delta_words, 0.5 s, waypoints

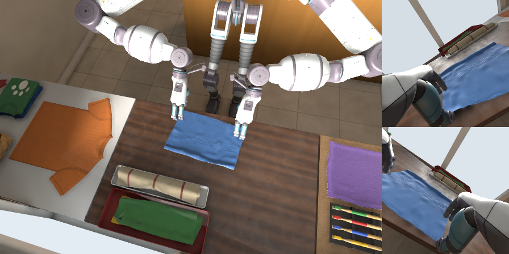R -105 984 584, -3 100 -9, -27 -10 -96, 61, tips 22 17 153, 30 98 154, 6 98 154. L 159 983 486, -3 100 -9, 26 10 96, 61, tips 21 -17 153, 30 -99 154, 6 -98 155. Base. Camera 1812, -6 89 45, 100 7 0

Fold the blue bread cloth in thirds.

R right 6 down 2 away 18 tipaway 3 ccw 1 tipright 1t500500500m499500501 L right 5 down 2 away 18 tipaway 2 ccw 1 tipright 1t500500500i500500500 B500500500
